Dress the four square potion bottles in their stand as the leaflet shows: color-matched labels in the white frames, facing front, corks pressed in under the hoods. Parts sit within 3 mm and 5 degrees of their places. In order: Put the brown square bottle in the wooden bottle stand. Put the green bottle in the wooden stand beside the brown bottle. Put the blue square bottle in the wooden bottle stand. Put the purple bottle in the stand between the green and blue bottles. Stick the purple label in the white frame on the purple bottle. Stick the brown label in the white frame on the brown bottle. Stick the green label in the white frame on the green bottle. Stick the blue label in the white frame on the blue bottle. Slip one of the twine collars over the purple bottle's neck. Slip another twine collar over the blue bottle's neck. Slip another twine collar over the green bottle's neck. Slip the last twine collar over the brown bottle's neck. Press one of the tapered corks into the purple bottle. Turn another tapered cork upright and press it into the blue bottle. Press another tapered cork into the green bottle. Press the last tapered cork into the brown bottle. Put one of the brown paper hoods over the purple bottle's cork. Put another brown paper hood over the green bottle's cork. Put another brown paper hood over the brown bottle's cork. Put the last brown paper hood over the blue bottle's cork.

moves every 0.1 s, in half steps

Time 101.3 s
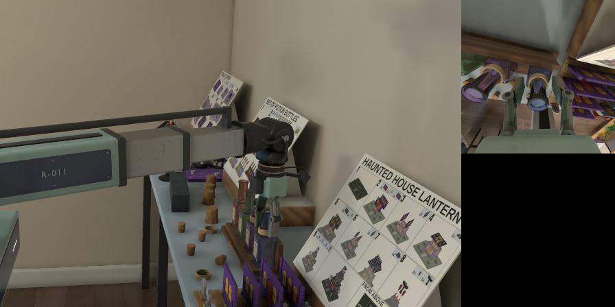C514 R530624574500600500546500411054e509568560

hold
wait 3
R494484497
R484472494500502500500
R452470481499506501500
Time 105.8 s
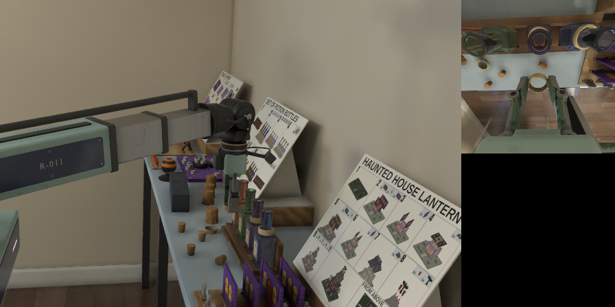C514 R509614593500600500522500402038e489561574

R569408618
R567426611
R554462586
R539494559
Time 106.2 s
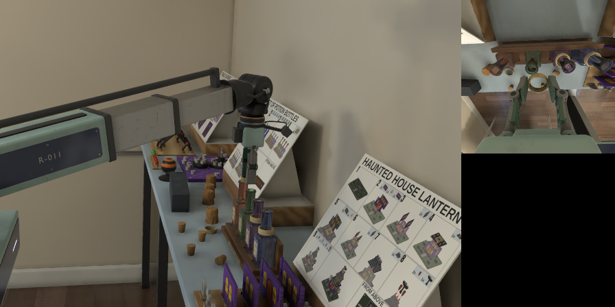C514 R519603610500600500522500402038e501550591

R520510531
hold
R502504504
hold
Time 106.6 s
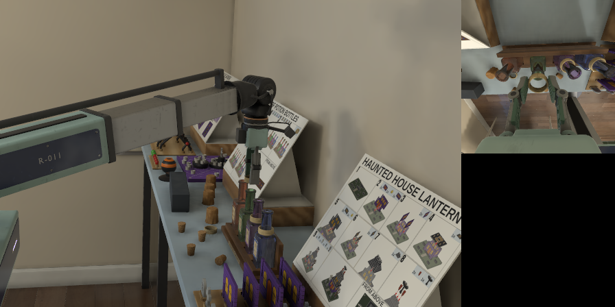C514 R521604613500600500522500402038e503551595

hold
R500504500
R500510500
R500520500
R500528500
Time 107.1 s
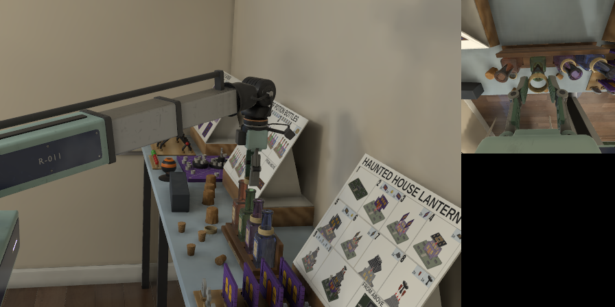C514 R521606613500600500522500402038e503552595

R500534500
R500540500
R500552500
R499562501
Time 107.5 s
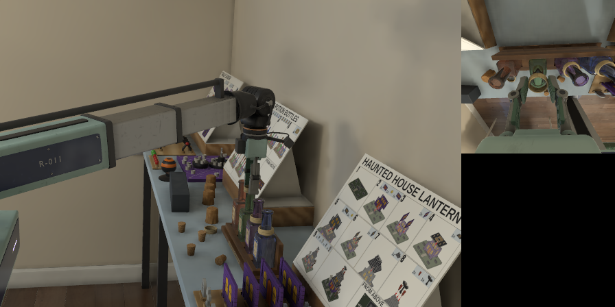C514 R521612613500600500522500402038e503557595

R499566501
R499562501
R500546500
R500530500
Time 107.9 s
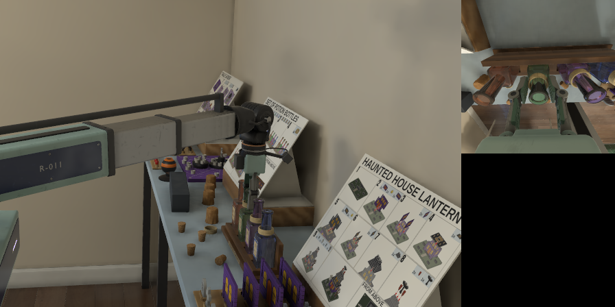C514 R521622613500600500522500402038e503566595

hold
hold
R500502500
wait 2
R500502500500500500515
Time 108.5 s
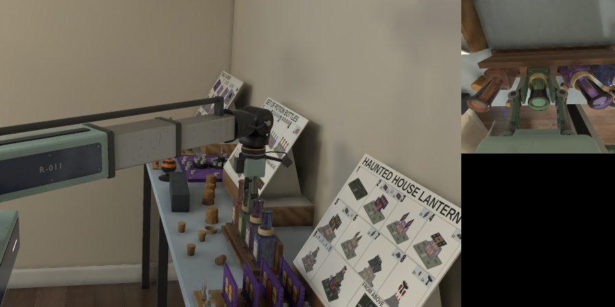C514 R521624613500600500522500402038e503568595

hold
hold
hold
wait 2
R496486499
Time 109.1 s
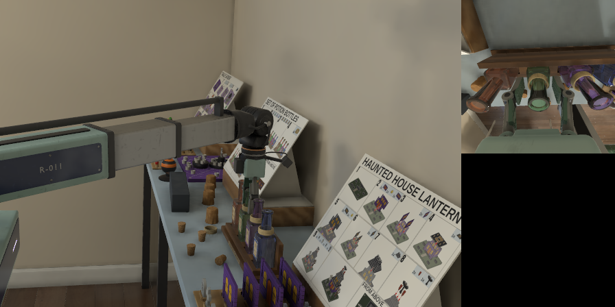C514 R521624613500600500522500402053e503568595

R486474498500502500500
R459466498500504503500
R434470502500508503500
R412490523500514503500
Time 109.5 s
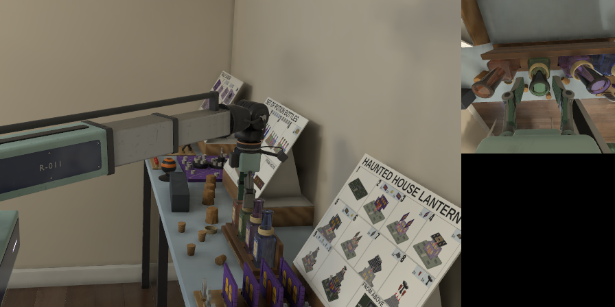C514 R516620613499600500520500402053e499564595

R408514549499520501500
R416546578500524500500
R432568597500528500500
R446584602501526499500
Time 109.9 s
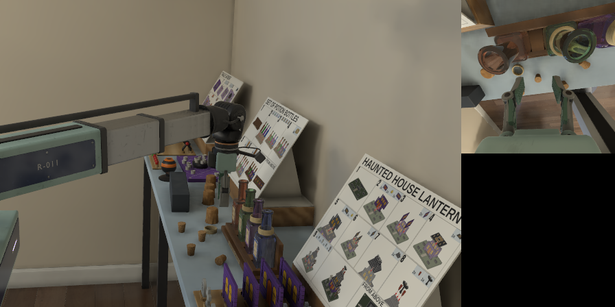C514 R501625623499600500507500400053e486569603

R458590594501524499500
R473578569501516499500
R485560543500510500500
R493534520
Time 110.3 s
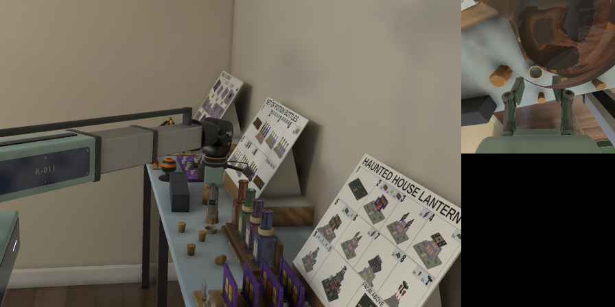C514 R496638636500600500496500400053e482580615

R498518509500502500500
hold
R500500500
hold
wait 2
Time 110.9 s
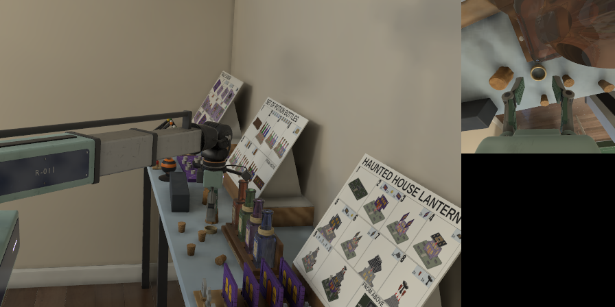C514 R495640637500600500495500400053e481582616

R500512500
R500524500
R500544500
R500554500
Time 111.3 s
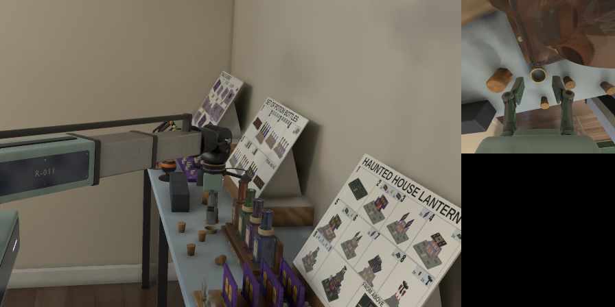C514 R495642637500600500495500400053e481585616

R499552499
R499538499
R500520500
hold
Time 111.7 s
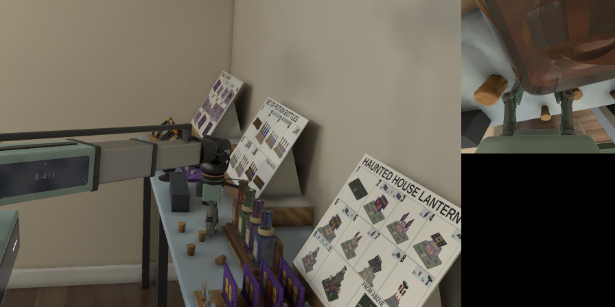C514 R495650637500600500495500400053e481591616

hold
hold
R500500500500500500481
hold
hold
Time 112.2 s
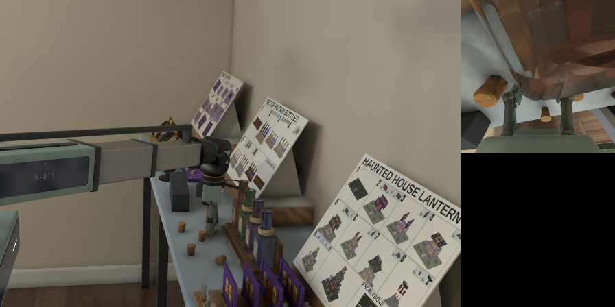C514 R495651637500600500496500400047e481591616

hold
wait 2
R500496500500500500496
R500482500
R501460499500498500500
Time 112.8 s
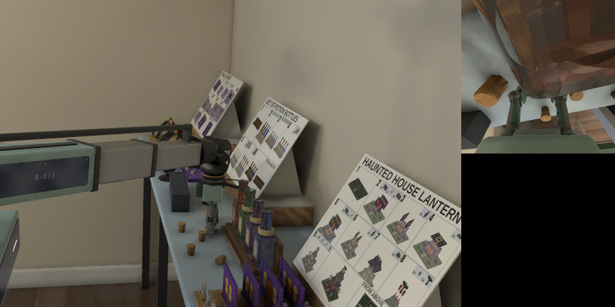C514 R495650637500600500495500400037e481591616

R507420498500494500500
R514384496500490500500
R522354493499486501500
R531344490499482501500
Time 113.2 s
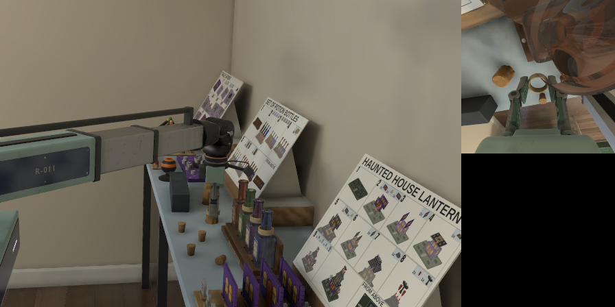C514 R497634636500600500500500400037e483576616

R545342489499480501500
R557348487500476500500
R573372485500476500500
R583406483500476500500
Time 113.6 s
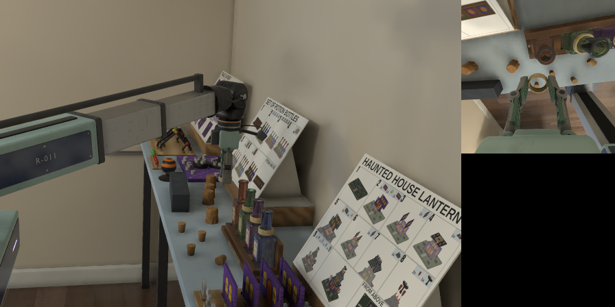C514 R505609634500600500513500401037e491554615

R574454486500482500500
R556492491500488500500
R531510495
R515510498
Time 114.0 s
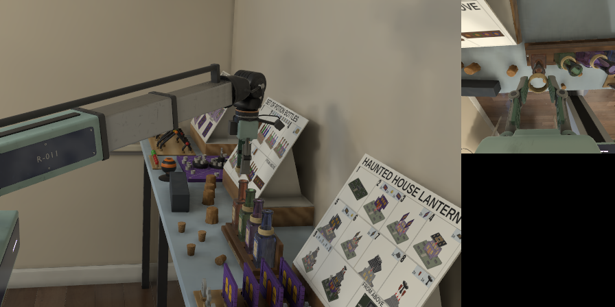C514 R516604632499600500521500402037e500550613

R506504500500498497500
hold
hold
R500500500500500500500
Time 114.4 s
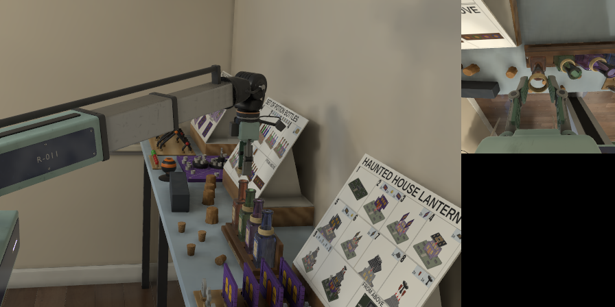C514 R517604632500600500522500402037e500550613

R500502500
R500508500
R500516500
R500524500
R500532500
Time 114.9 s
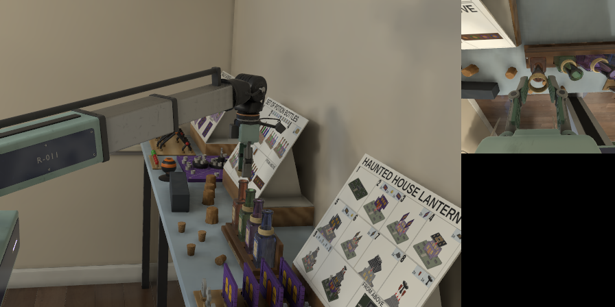C514 R517606632500600500522500402037e500552613

R500536500
R500544500
R500556500
R500564500
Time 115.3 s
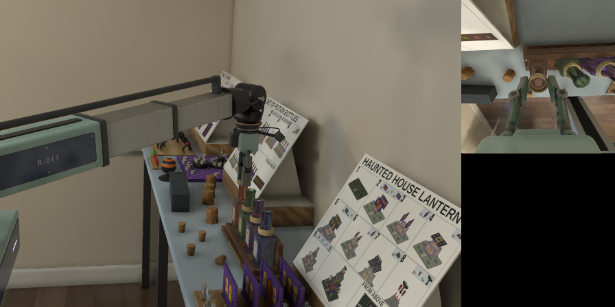C514 R517613632500600500522500402037e500558613

R500566500
R500554500
R499538499
R500520500
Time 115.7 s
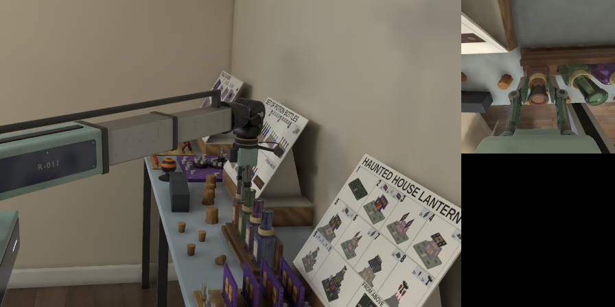C514 R517623632500600500522500402037e500567613

R500508500
hold
hold
R500502500500500500516
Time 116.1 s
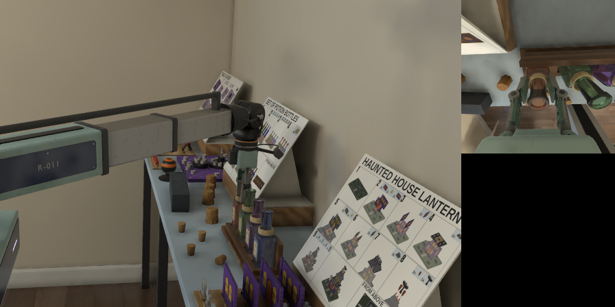C514 R517624632500600500522500402037e500568613

hold
hold
hold
hold
hold
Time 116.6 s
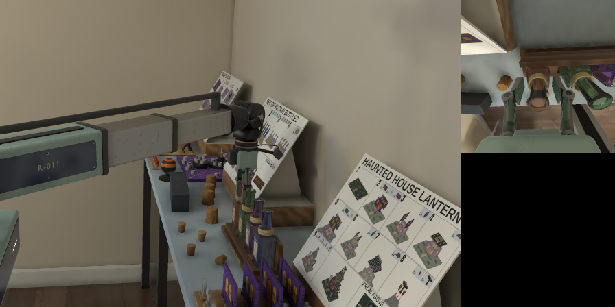C514 R517624632500600500522500402053e500568613

R494486497
R484472497
R454464488500504503500
R421468480500508503500
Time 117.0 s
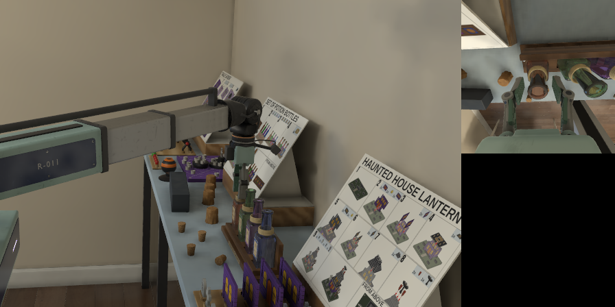C514 R513620631500600500521500402053e498565613

R395492465500518503500
R386522454500526500500
R398562449499534499500
R420588452499534499500
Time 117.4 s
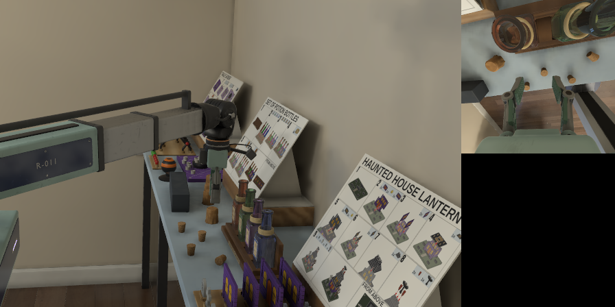C514 R495624624500600500506500400053e482567605

R447586466500528500500
R472570477500518500500
R490540491
hold
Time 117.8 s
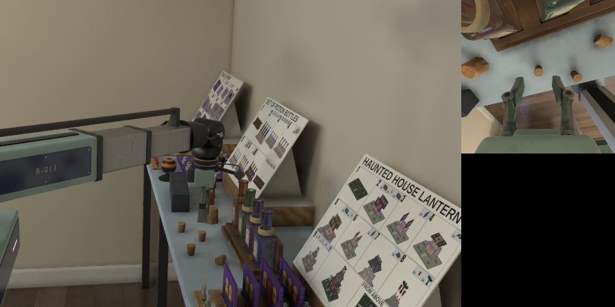C514 R490635620500600500496500400053e475577600

hold
hold
R499512499500500500484
R499526499
R499548499
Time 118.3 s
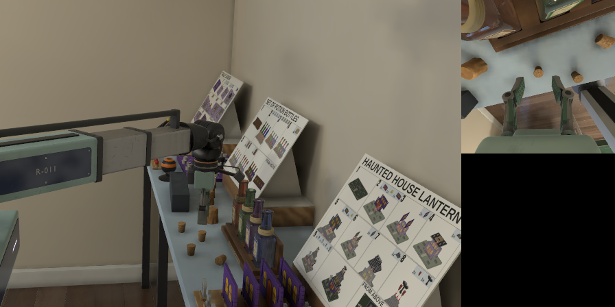C514 R490637620500600500496500400045e475579600

R500560500
R500556500
R500540500
R499522499
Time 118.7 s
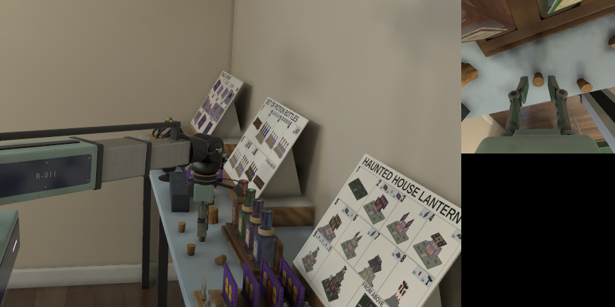C514 R490646620500600500496500400037e475587600

hold
hold
hold
R500500500500500500473
hold
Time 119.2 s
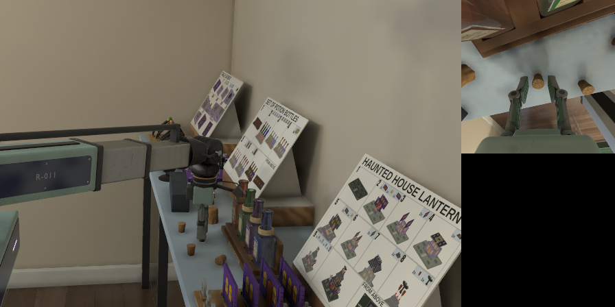C514 R490647620500600500496500400037e475588600

hold
hold
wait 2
R500498500
R501484499
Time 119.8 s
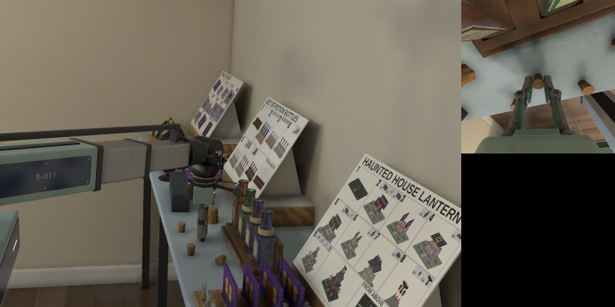C514 R490647620500600500496500400021e475588600

R507464495500504500500
R520430483500514500500
R535402470500524500500
R553384450500538500500
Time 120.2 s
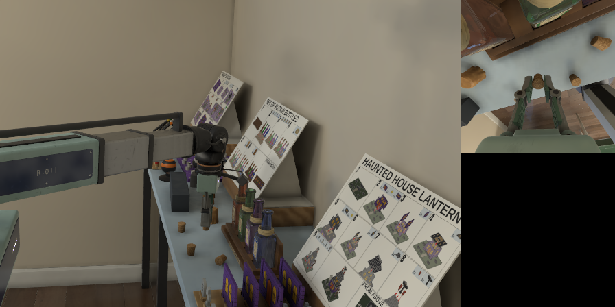C514 R493635617500600500487500401021e477580598

R565380440500546500500
R574382432500552500500
R581386430500556500500
R588390429500558500500
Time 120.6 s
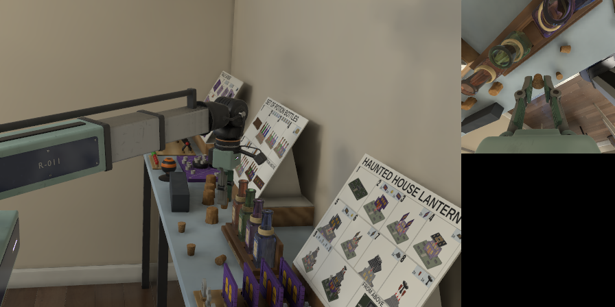C514 R506616606500600501459500409021e487563589

R593396430500558500500
R593412435500556500500
R587434441497552500500
R568470457497540500500
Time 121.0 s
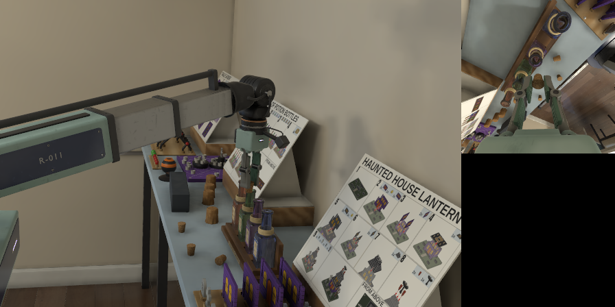C514 R521602596499600501433500426021e501549580

R548502470499528499500
R523514486
R511512494
hold
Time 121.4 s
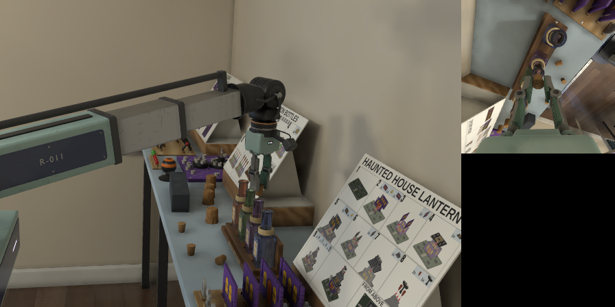C514 R525603593500600500426500432021e506550577

hold
hold
R500504500
R500508500
R500518500
